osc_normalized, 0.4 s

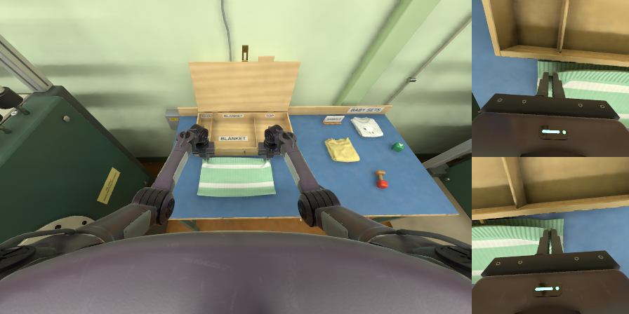R 586 -168 50, 2 0 -100, 1 -100 0, 4. L 588 162 50, 1 0 -100, 1 -100 0, 7. Base. Head 0 57. Camera 127 0 785, 54 0 -84, 0 -100 0

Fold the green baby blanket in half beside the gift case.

[0.048, -0.003, -0.127, 0.000, 0.027, -0.002, 0.98, 0.055, 0.002, -0.128, 0.001, 0.036, -0.001, 0.87, 0.000, 0.000, 0.000, 0.000, 0.000]
